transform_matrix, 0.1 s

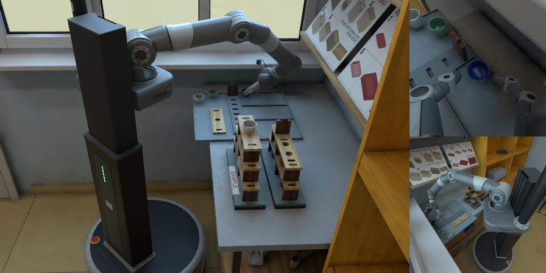R 696 -54 62, -9 69 -72, 99 13 0, 63, tips 0 -44 176, 30 124 157, 0 42 178, -30 124 157. Base. Camera -738 -1117 1015, 59 57 -58, 70 -71 1
matrix: -0.091 0.992 -0.090 0.696 0.714 0.128 0.689 -0.054 0.695 -0.001 -0.719 0.062; gripper: 0.063; thumb: 0.000 -0.044 0.176; index: 0.030 0.124 0.157; middle: 0.000 0.042 0.178; ring: -0.030 0.124 0.157
base: 0.000 0.000 0.000

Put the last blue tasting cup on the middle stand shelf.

matrix: -0.091 0.992 -0.088 0.695 0.714 0.127 0.688 -0.042 0.694 0.000 -0.720 0.051; gripper: 0.053; thumb: 0.000 -0.040 0.176; index: 0.030 0.124 0.158; middle: 0.000 0.037 0.178
